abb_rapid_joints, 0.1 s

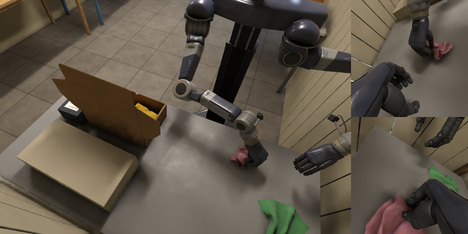R joints -16 55 -64 65 47 -59 0, 425 234 816, -1 -3 -100, 34 94 -3, 0, tips 16 35 124, 22 49 125, 5 49 126, -13 47 121, -28 50 109. L joints 92 87 -98 89 121 -61 -63, 410 407 908, 0 0 -100, -64 76 0, 40, tips 15 -19 124, 21 -74 125, 4 -74 125, -12 -75 122, -28 -77 110. Torso joints 549. Base. Camera 918 31 1642, -55 -21 -81, -40 91 4
T_ROB_R: MoveAbsJ [-16.1,55.1,-64.1,64.7,47.3,-59.1,0.4], vmax, fine, tool0;
T_ROB_R: g_MoveTo 0.0;
T_ROB_R: Set_thumb [15.9,34.6,124.1];
T_ROB_R: Set_index [21.5,49.0,125.2];
T_ROB_R: Set_middle [4.5,49.1,125.9];
T_ROB_R: Set_ring [-12.7,47.1,121.2];
T_ROB_R: Set_little [-27.9,49.5,108.8];
T_ROB_L: MoveAbsJ [92.3,87.5,-98.2,89.4,120.5,-61.3,-63.4], vmax, fine, tool0;
T_ROB_L: g_MoveTo 40.3;
T_ROB_L: Set_thumb [15.1,-19.1,123.9];
T_ROB_L: Set_index [21.0,-74.4,125.2];
T_ROB_L: Set_middle [3.9,-74.4,125.3];
T_ROB_L: Set_ring [-12.3,-74.8,121.7];
T_ROB_L: Set_little [-28.0,-76.8,109.7];
Set_torso [548.6];
Set_base [0.0,0.0,0.0];

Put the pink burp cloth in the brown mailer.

T_ROB_R: MoveAbsJ [-15.8,56.3,-63.1,66.2,48.4,-62.0,0.8], vmax, fine, tool0;
T_ROB_R: Set_thumb [19.8,70.7,106.3];
T_ROB_R: Set_index [18.3,28.0,114.5];
T_ROB_R: Set_middle [4.9,37.9,119.8];
T_ROB_R: Set_ring [-12.6,47.4,121.6];
T_ROB_R: Set_little [-27.8,49.4,108.7];
T_ROB_L: MoveAbsJ [92.3,87.4,-98.3,89.3,120.5,-61.3,-63.4], vmax, fine, tool0;
T_ROB_L: Set_thumb [15.2,-18.9,123.9];
T_ROB_L: Set_index [21.0,-74.5,125.2];
T_ROB_L: Set_middle [4.0,-74.0,125.3];
T_ROB_L: Set_ring [-12.3,-74.8,121.6];
T_ROB_L: Set_little [-28.0,-77.0,109.6];
